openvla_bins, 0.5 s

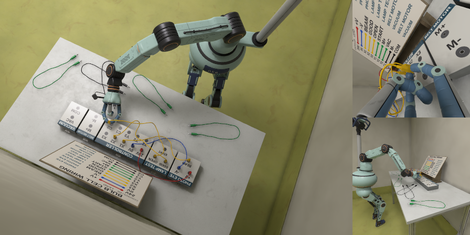R -335 21 1471, -12 99 2, -1 -2 100, 16, tips 0 27 95, 11 0 141, -10 2 141. Base. Camera 1531, 11 -30 -95

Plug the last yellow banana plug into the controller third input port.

116 167 123 128 128 128 2 128 128 128 128 128 128 128 128 128 128 128 128
